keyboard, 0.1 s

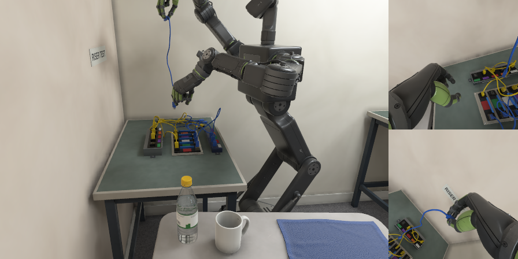R -123 -64 1245, -23 97 4, -90 -19 -38, 4, tips 16 37 124, 24 56 125, 7 56 125, -10 43 56, -22 42 51. L -53 275 1052, -9 94 33, 96 0 27, 16, tips 15 -25 124, 15 -69 125, 6 -43 74, -10 -41 66, -21 -39 59. Base. Camera 553, 0 35 94, 100 1 0

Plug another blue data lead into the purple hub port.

R> d2 s4 x4 L> x1 B 1 -4 -0.2
